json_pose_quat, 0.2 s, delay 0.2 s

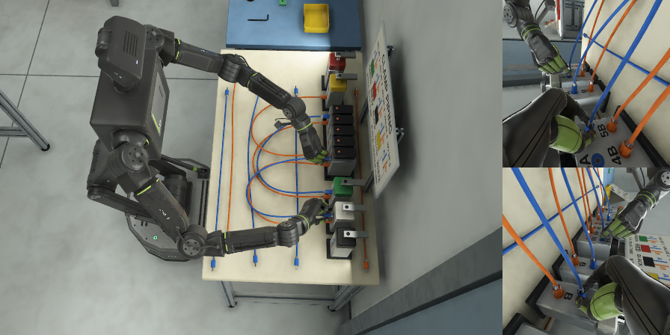R 666 -270 106, 78 3 -62, -3 100 1, 0, tips 18 36 124, 16 58 125, 7 45 63, -10 43 56, -22 42 51. L 664 -51 105, 72 -7 -69, 10 100 -1, 1, tips 16 -35 124, 16 -57 125, 7 -45 62, -10 -43 56, -22 -42 51. Base. Camera 449 -786 1607, -3 42 -91, 100 4 -1
{"right": {"position": [0.666, -0.270, 0.106], "rotation": [0.433, -0.013, 0.901, 0.010], "gripper": 0.000, "thumb": [0.018, 0.036, 0.124], "index": [0.016, 0.058, 0.125], "middle": [0.007, 0.045, 0.063], "ring": [-0.010, 0.043, 0.056], "little": [-0.022, 0.042, 0.051]}, "left": {"position": [0.664, -0.051, 0.105], "rotation": [0.395, 0.043, 0.917, -0.022], "gripper": 0.001, "thumb": [0.016, -0.035, 0.124], "index": [0.016, -0.057, 0.125], "middle": [0.007, -0.045, 0.062], "ring": [-0.010, -0.043, 0.056], "little": [-0.022, -0.042, 0.051]}, "base": [0.000, 0.000, 0.000]}

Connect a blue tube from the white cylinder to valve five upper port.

{"right": {"position": [0.679, -0.273, 0.107], "rotation": [0.435, -0.011, 0.900, 0.007], "thumb": [0.021, 0.066, 0.109], "index": [0.022, 0.029, 0.110], "middle": [0.007, 0.044, 0.064], "little": [-0.021, 0.041, 0.052]}, "left": {"position": [0.679, -0.045, 0.106], "rotation": [0.398, 0.042, 0.916, -0.021], "gripper": 0.000, "thumb": [0.020, -0.066, 0.109], "index": [0.022, -0.027, 0.109], "middle": [0.007, -0.045, 0.063], "little": [-0.021, -0.041, 0.051]}}
